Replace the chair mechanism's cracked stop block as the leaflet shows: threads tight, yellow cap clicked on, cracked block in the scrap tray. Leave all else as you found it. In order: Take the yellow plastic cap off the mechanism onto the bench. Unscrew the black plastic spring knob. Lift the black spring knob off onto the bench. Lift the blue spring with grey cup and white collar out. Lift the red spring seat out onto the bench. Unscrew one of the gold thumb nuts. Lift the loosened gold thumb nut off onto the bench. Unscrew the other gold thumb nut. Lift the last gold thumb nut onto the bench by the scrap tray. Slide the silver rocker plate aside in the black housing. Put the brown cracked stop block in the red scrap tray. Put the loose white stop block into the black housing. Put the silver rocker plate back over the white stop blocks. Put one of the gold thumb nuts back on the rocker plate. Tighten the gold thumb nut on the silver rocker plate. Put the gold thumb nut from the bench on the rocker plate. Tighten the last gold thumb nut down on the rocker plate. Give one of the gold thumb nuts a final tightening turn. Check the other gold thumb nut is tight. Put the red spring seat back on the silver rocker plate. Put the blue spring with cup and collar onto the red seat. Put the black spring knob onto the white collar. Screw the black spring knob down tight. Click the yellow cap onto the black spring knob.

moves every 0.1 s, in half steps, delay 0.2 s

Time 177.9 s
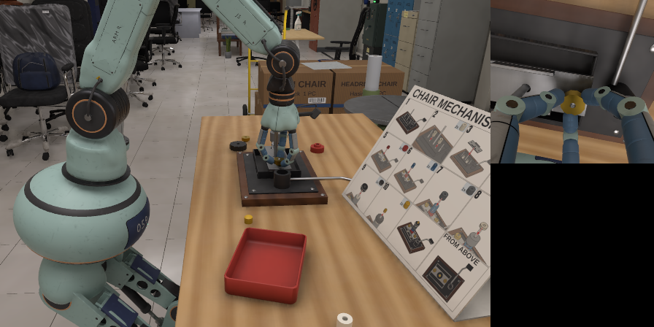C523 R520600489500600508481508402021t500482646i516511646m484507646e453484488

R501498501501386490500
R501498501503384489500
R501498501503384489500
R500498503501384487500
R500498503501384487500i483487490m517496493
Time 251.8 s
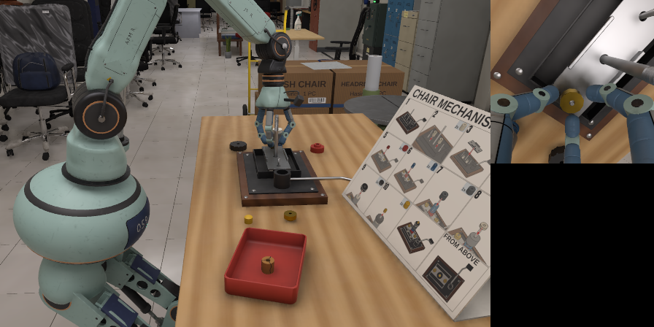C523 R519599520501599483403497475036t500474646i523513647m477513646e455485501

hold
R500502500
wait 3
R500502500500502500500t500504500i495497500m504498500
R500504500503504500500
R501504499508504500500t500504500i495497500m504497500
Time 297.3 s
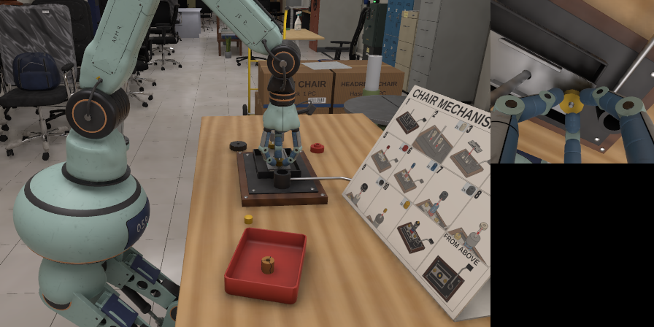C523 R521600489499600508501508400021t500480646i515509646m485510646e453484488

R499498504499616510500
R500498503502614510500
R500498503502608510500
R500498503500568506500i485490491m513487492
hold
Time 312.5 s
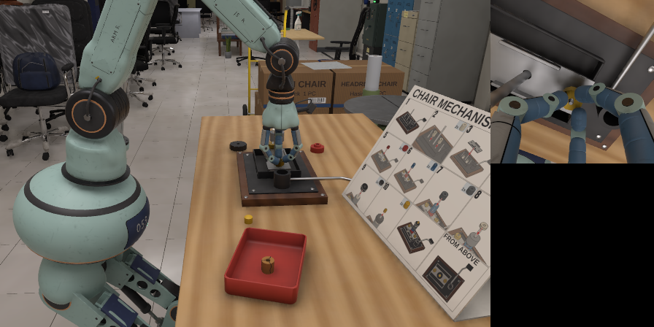C523 R521599488500600508493508401015t500486644i517502644m493514644e452483488

hold
R500506503500510503500
R500506503500522503500
R500508503500526503500
R500506503500524503500
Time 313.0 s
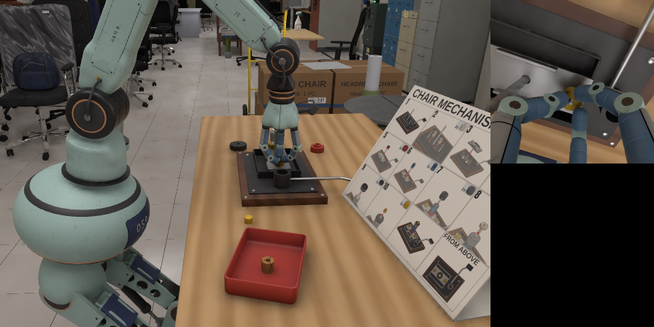C523 R521599488500600508484508402015t500487644i517501644m493515644e452483488

R501506501500516503500
hold
hold
R500506500500512503500
R500506500500522503500
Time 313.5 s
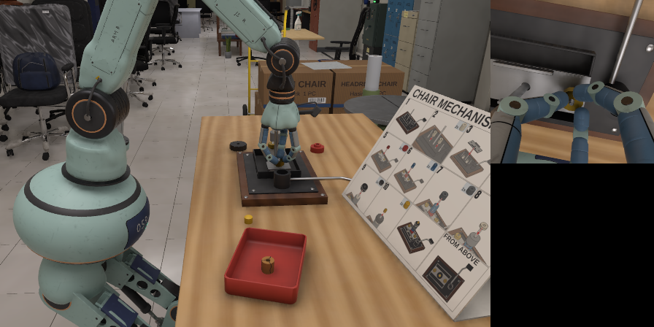C523 R521599489500600508470508405016t500487644i517500644m495516644e452483488

R500506500500526503500
R500506500500526503500
R500506500500518503500
hold
hold
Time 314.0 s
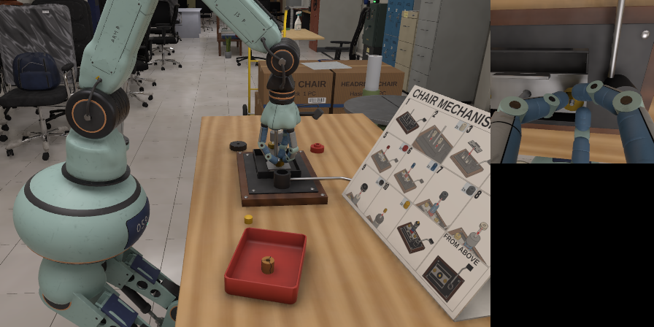C523 R521599489500600509453508412016t500487644i518498643m497517643e452483488

R500500500500500500500
hold
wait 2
R500504500499500501500i481499491m509482490
R500506500499498501500t500507496i485501494m506484493
Rt500497500i494506499m495490499
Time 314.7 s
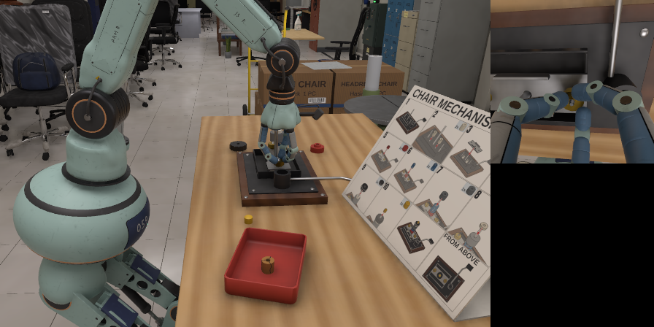C523 R521599489500600509452508413016t500487644i518498643m497517643e452483487

R499504499t500489503i504511503m485497503
R499490499507502501500t500487503i507513504m482498504
R500474497516502501500t500486504i508514504m482501504
R501458490511502500500t500494501i504509502m490500502
R503446486503496500500t500499500i500504500m496499500
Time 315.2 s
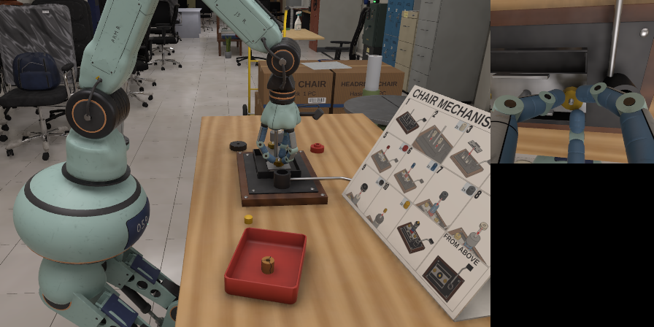C523 R521598489499599511453509412025t500479646i519506645m486513645e452483487

R501438487497462494500m500499500
R501434493494426489500
R500438506493412487500t500501500m501500500
R499442516491408489500
R499454527493408490500
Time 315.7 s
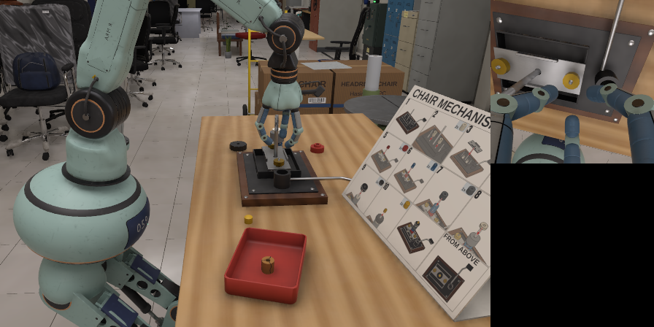C523 R521585486499599514470513406037t500473647i523514647m477513647e445480487

R499462535493408490500
R499472541493408493500
R498480545491408494500
R496488547491406497500
R496492547491408497500
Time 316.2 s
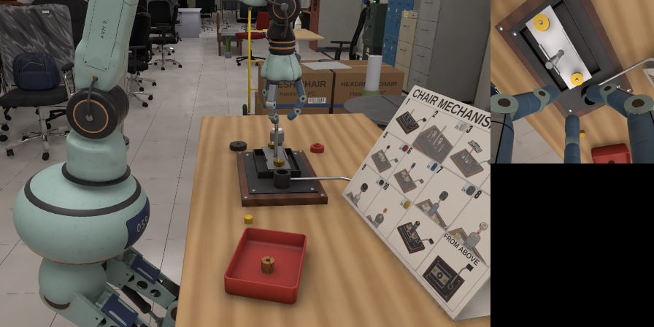C523 R521571493501600505560504420036t500474647i522514647m477513647e439478489

R498498548493408499500
R498502548493408502500
R498508548492408503500
R498512548492408503500
R498516548493408504500
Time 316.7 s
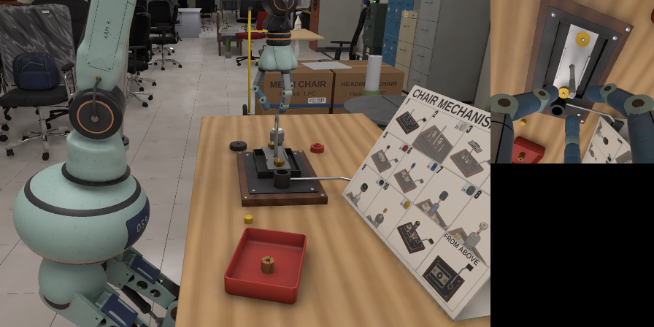C523 R520570506501600497600499495036t500474647i522514647m477513647e439478491

R496522547493408507500
R496530544492410509500
R498540540492408509500
R499552527492410511500
R499562516493414513500
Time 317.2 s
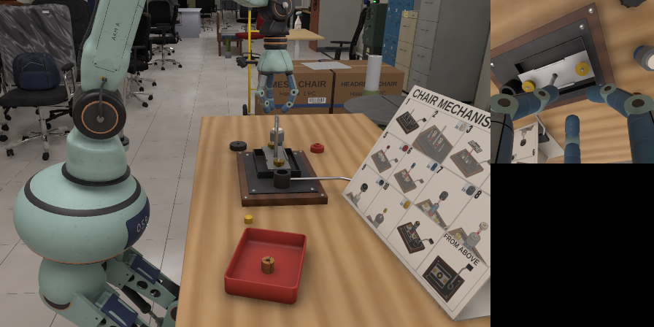C523 R519575519501599489568507573036t500474647i522514647m477513647e444480495

R500564503496446507500
R501558493499480501500
R500546489
R498538490
R498536493
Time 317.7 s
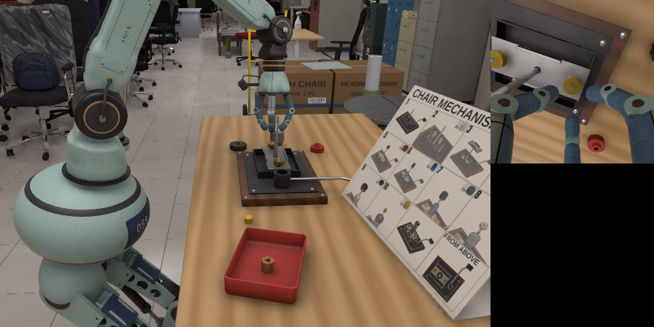C523 R519589522501599484517516597036t500474647i522514647m477513647e452483500

R501532496
R501522499
hold
hold
hold
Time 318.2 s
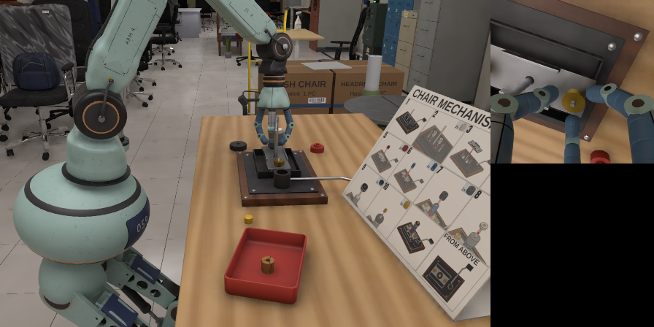C523 R519599520501599484516516597036t500474647i522514647m477513647e456485501

R500500500500502500500t500505500i496497500m505497500
R500502500501504499500
R500502500508504500500t500505500i496497500m505497500
R501500499516504501500t500505500i496497500m505497500
R500500497511506500500t500505500i496498500m505497500
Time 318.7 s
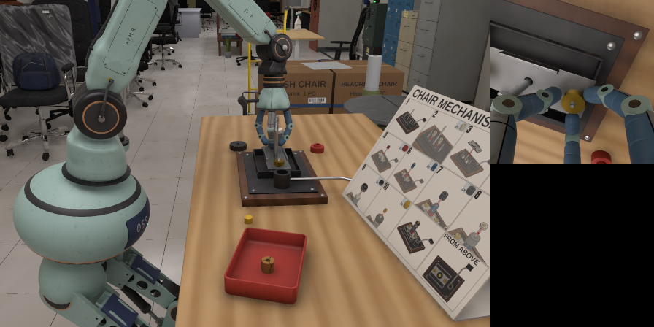C523 R519600520501599485518514597028t500478647i520511647m481511647e455485501

R499500499504516499500t500500499i496498500m503498500
R499500501501552496500t500504498i494497498m506496497
R500500500501588493500t500511495i487493493m514491492
R500500500500604492500t500517492i479490488m521486486
R500500500500608492500t500517492i477492487m521484485
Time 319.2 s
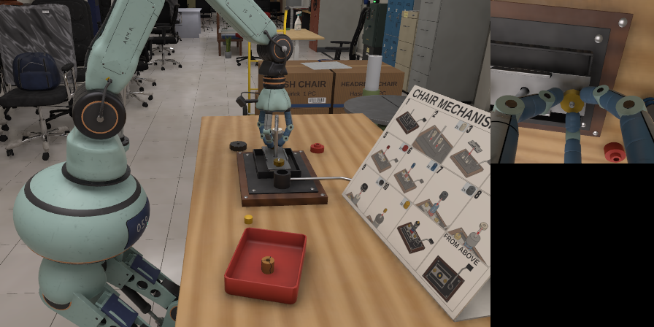C523 R519599520501600492545507589023t500481646i518508647m484511648e455485499

R500500500500610492500i477494487m519482485
R500500500500608492500
R500500500500608492500i476496488m518480486
R501498499500604492500i476497488
R501498499498578493500
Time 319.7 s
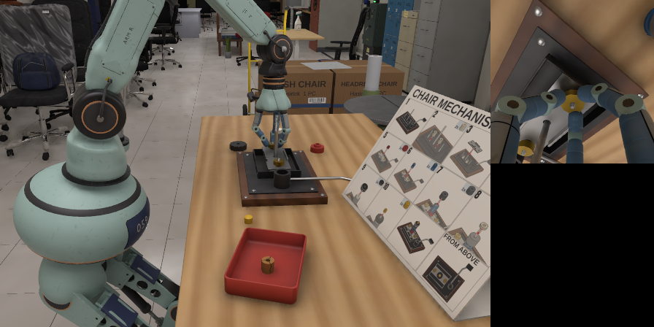C523 R519600520501600492598501520020t500483646i518505646m486513647e455485499

R500500500500476503500i475498488m517479486
R500500500501446504500i474499487
hold
hold
Rt500515493i478495488
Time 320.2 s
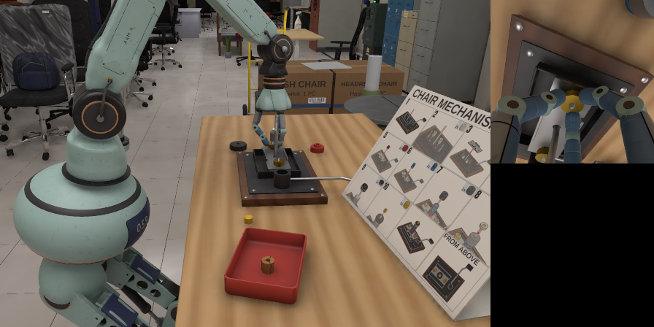C523 R519600521500600492600499493020t500483646i516508646m484510647e455485499

R500500497499510499500
R500500497500536497500
R500500497500558494500
R500500497500570494500
R500500497500562494500i475498488m519479485
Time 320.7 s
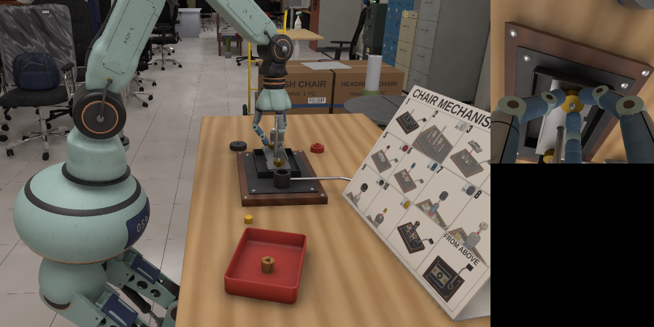C523 R519600521500600492597498476020t500483646i516507646m484511647e455485499

R500500497500538497500
hold
R499500499i474499487m517477485
hold
Rt500510496i483497492m514486491
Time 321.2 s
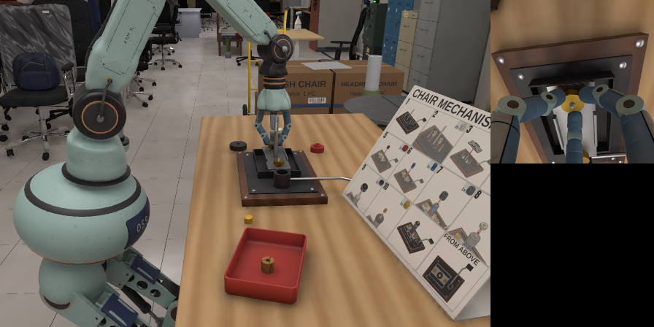C523 R519600520500600492583495445021t500483646i517507646m486512647e455485499

Rt500502499i496500498m503496498
R499500499500500500500t500499500i503498500m498501500
R500502500500498500500t500497500i505499500m496502500
R499498501497498500500t500494500i506500500m493503500
R500482503489502497500t500493500i506502500m492501500
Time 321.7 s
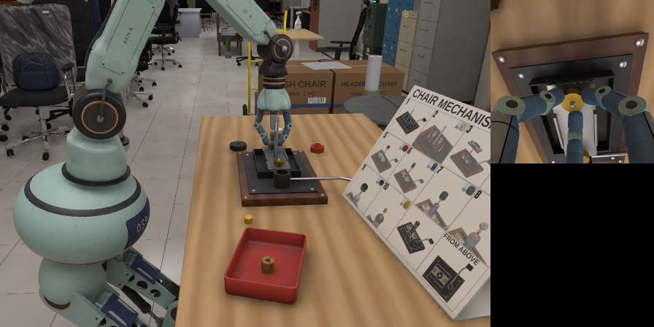C523 R519599520500600492584495445024t500481646i518511646m485513647e455485499

R500466506486504497500t500495500m495500500
R499454513490502499500t500498500i501502500m497499500
R499440516497500500500m499499500
R500410511506494503500
R500392497511486503500
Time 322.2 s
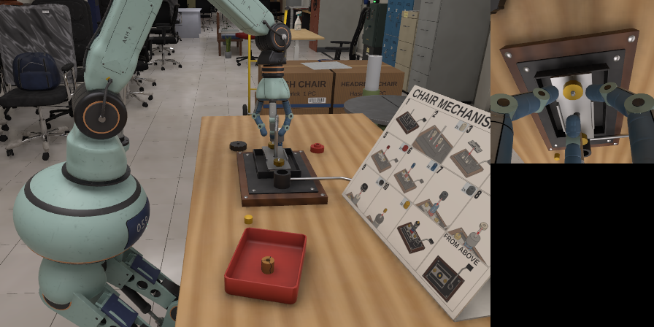C523 R519591522502599484583490445037t500474646i523512646m478514647e452484500

R502400458516480504500
R504424418520476503500
R508458388523474502500
R508494377523472502500
R507530378521472501500
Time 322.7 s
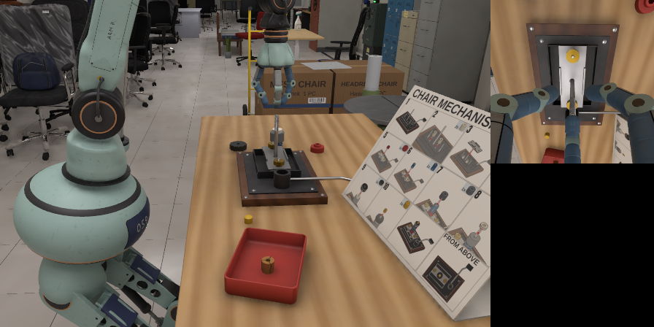C523 R519568511501600498591498459036t500474646i523513646m477513647e440478493

R507558395518476498500
R503584436514482497500
R501594476510486498500
R500582500
R500564508
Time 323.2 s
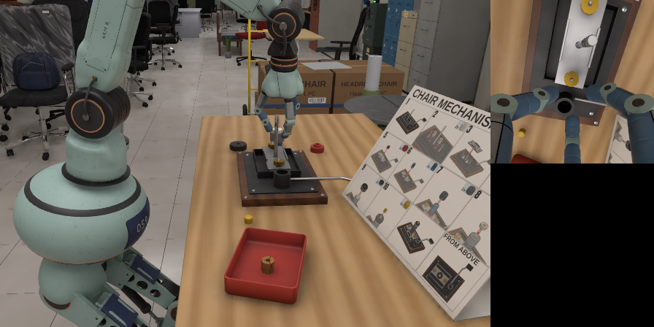C523 R521581486499599516598504479036t500474646i523513646m477513647e443480487

R497544511
R499534510
R499536507
R500532503
R500518500
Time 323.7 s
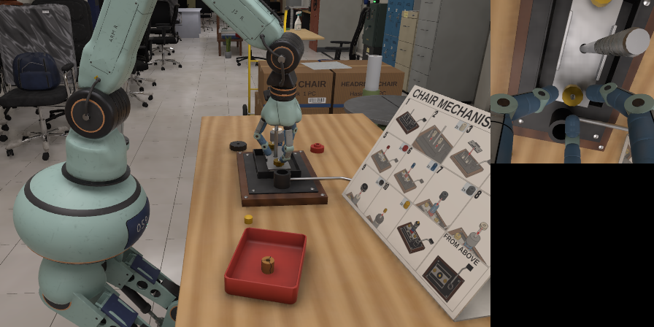C523 R521596488499599517598504481036t500474646i523513646m477513647e451483486

hold
hold
hold
R500502500500502500500t500505500i496498500m504497500
R500504500497504500500
R500502503492504500500i496498500m504497500
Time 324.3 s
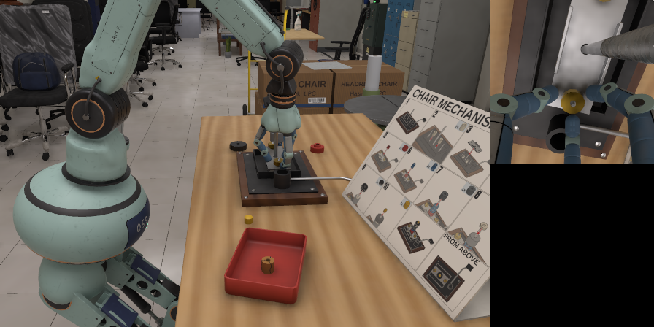C523 R521599489499599517598504481036t500474646i523513646m477513647e453484486

R500500503484502499500t500505500i496498500m504497500
R500500503489506500500i496498500m504498500
R499500501496512501500t500505500i496498500m505498500
R500500500499522501500t500502499i496498499m505497498
R500500500500532503500t500509496i488494494m513492493
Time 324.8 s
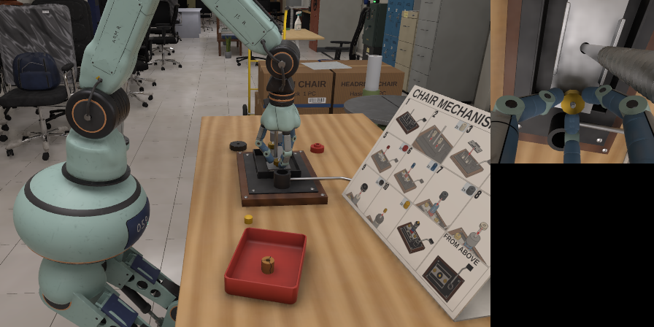C523 R521600489500600509597502477025t500481647i518510647m481510647e453484487

R500500500500536503500t500512494i484492491m516489490
R500500500499536504500
R501500501499536504500t500512494i483494491
R501500501500536503500t500513493i479494489m514488490
R501498501500538503500t500515492i477494488m515485489
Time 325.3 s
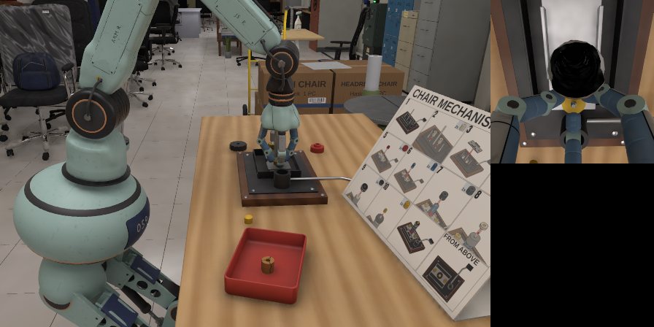C523 R520600489500600508587504451021t500482646i519507646m485511646e452483488

R501498501500534503500t500516492i476494488m516483489
R501500499500522503500i477496488m516482488
Ri477498489m516481488
hold
Ri476500489m515479487
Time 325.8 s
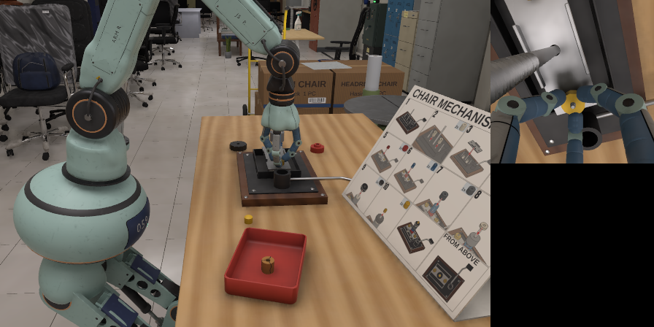C523 R521600489500600509569507428020t500483645i518504645m486513646e453484488

R499500499500502500500
R499500499500516500500i476501489m515478487
R499500499500532503500
R499500499499540504500i475503489m514477487
R499500499499540504500
R499502499500524503500t501513493i476505490m513475487
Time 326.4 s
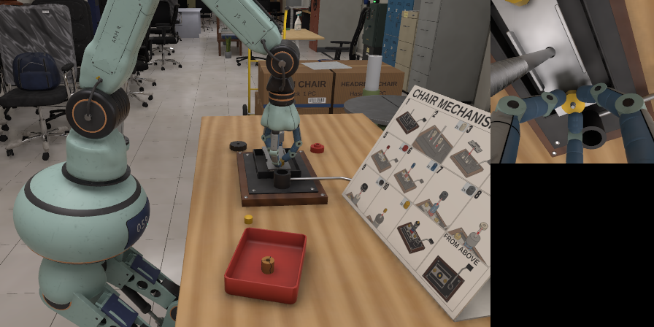C523 R521600489500600509563507423020t500483645i517504645m486513646e452483488

Rt500510495i482495491m519486488
R496508501
hold
R500500500500500500500
hold
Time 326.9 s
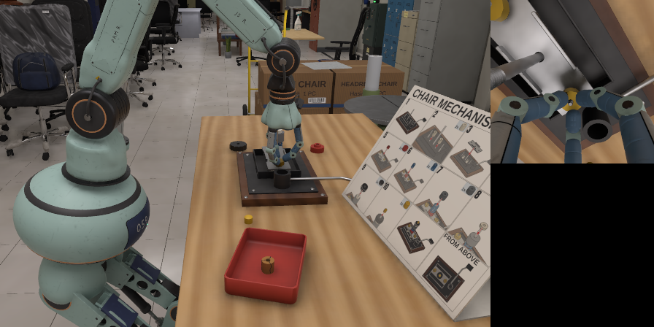C523 R521599488500600509545508411014t500486645i513506644m487510645e452483488

hold
hold
R500500500
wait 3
Rt500512493
R497504503t500510495i487495493m514490491
R496508504t500500498i497500498m504496497
R494510503501498501500t500490501i508506502m493503501
R494506503t500487502i511508503m489504502
R497492500509500503500t500485503i512509504m487505503
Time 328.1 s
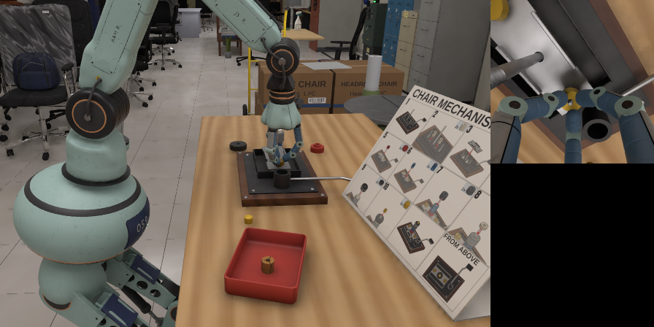C523 R521599488501600508545507411014t500485644i513506643m487510645e452483488

R500476497516502501500t500493501i512509504
R503458489513502501500t500498500i504503501m497501500
R504448487504504501500t500501500i500501500
R521446495501512504500i498499499m501500499
R540450508504522510500i498499500m501500500
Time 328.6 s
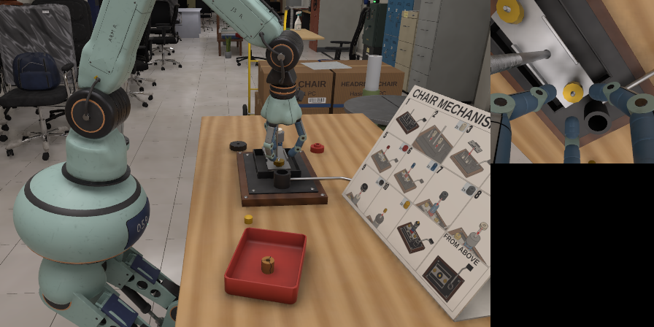C523 R521592487499599516544515411042t500471646i526515647m475514647e450482486

R568462527504536515500i499499500
R590478548505548521500
R593492568503556525500
R583502581503562528500
R568510597502564530500
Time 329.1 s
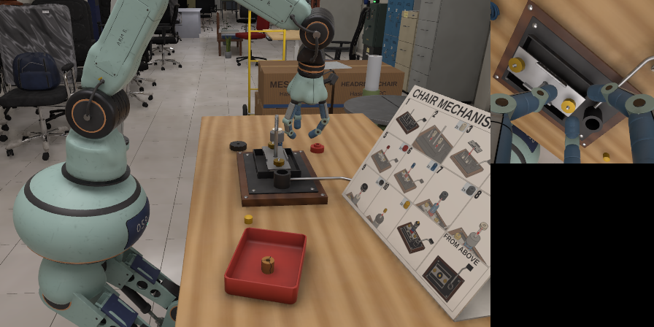C523 R537582494492598520512521403040t500472647i524514647m476514647e459487487

R550518604502564530500
R531526608499562530500
R519532613498562531500
R506540609496558530500
R496548599496550527500
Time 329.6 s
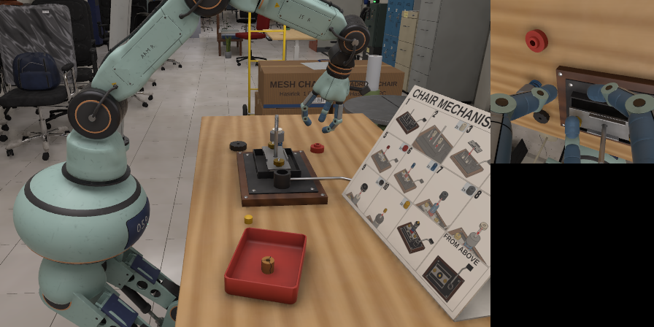C523 R550586521480594528451515414039t500472647i524514647m476514647e479502494

R494552572496538521500
R495552548499528516500
R498538523
R499524504501504501500
hold
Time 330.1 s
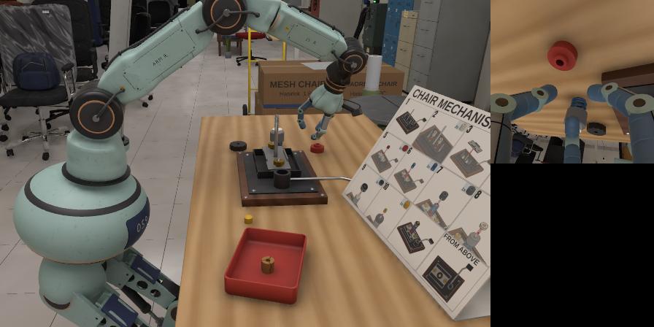C523 R550599542473590534422500438039t500472647i524514647m476514647e487513503

R501504499
hold
hold
Rt500489500i495497501m505497501
Rt500484502
Rt500484502
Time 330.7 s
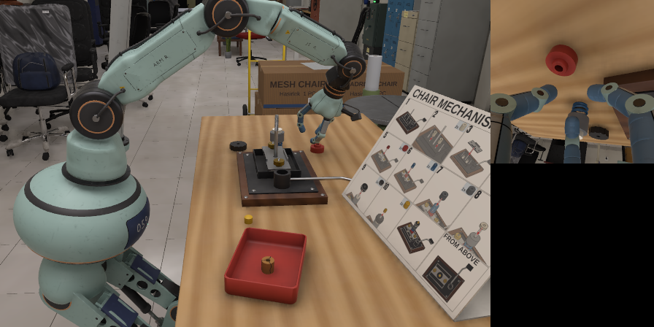C523 R550601542473590535421500438039t500472647i524514647m476514647e487514503

Rt500484501i495497501m505497501
Rt500484500i495497501m505497501
Rt500484499i495497500m505497500
Rt500484498i493496499m507496499
Ri492496498m507496498
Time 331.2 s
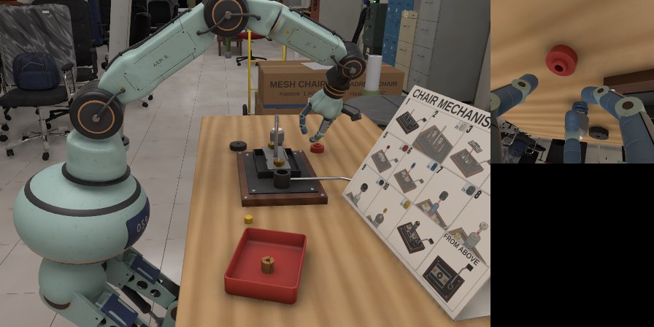C523 R550601542473590535421500438046t500446648i517510649m483510649e487514503

Rt500494499i493496498m507496498
Ri494496498m507496498
Ri496497498
hold
hold
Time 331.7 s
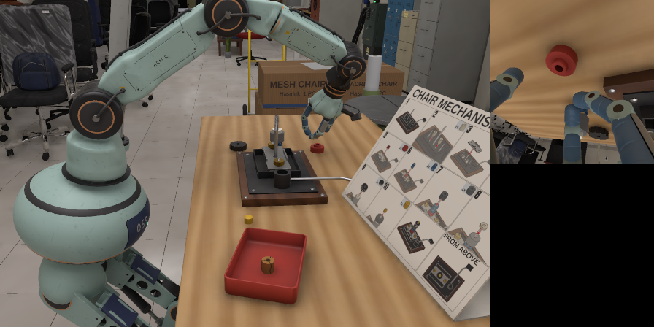C523 R550601542473590535421500438040t500433647i507504646m493504646e487514503

hold
hold
R500502500
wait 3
R501526501
R503550500
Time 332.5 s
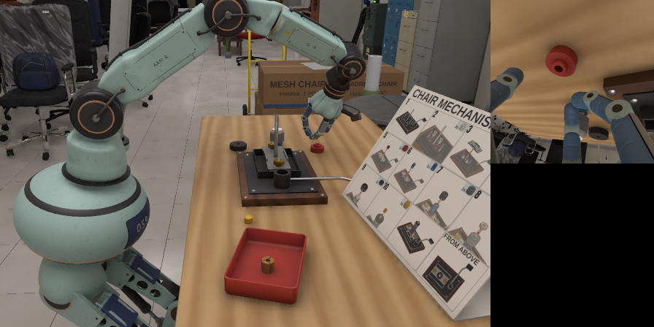C523 R550601542473590535421500438039t500433647i507503646m493503646e487514503

R503558500
R503550500
R501528501
hold
hold
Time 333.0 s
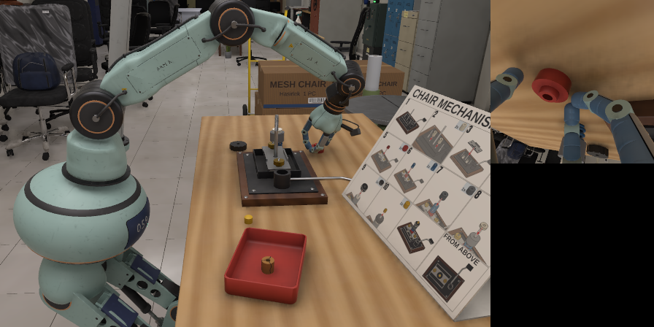C523 R550613542472590535421500438039t500433647i507503646m493503646e491519504

hold
R501500501t500512500i496499501m503499501
R503500503
R504500504t500511500m503499500
R504500504t500507500
Rt500505500
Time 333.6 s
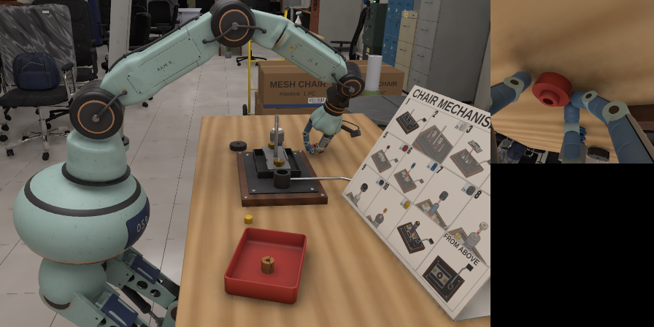C523 R551613542473590535421500438031t500443647i507503648m493503648e491520504

Rt500505500
Rt500505500
Rt500500499i496499498m504499498
Rt500503500i492496496m508496496
Rt500507499i488494493m512494493
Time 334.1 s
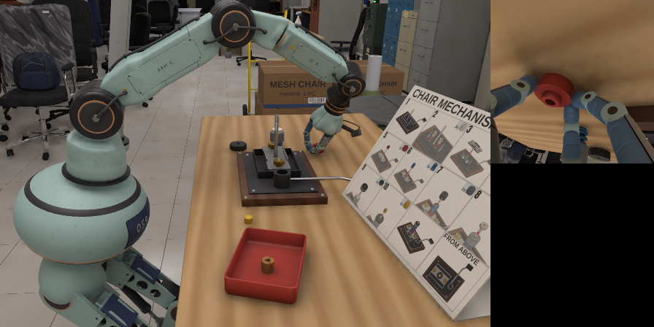C523 R551613543473590535421500438027t500450647i506503648m493503648e491520504

Rt500510499i485492491m515493491
R500498500t500507499i487494492m513495492
R500486500i489495494m511495494
R499468496499498499500
R487442482499490499500
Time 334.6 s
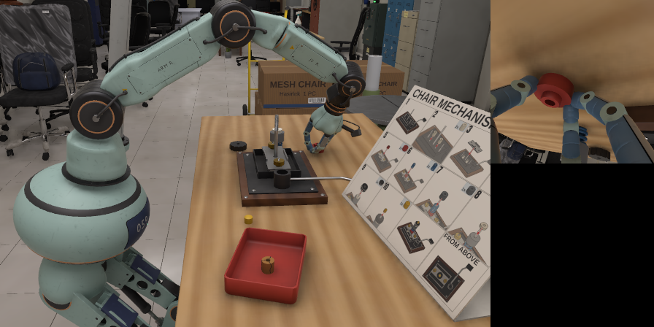C523 R551613543473590535421500438025t500451646i505502648m494501647e491520504

R474420464499482499500
R460410444499472499500i488494493m512495493
R449410431497464497500t500508499i487494492m513494492
R445412424499460499500i486493492m514494492
R444416420499458501500t500509499i485493491m515494491
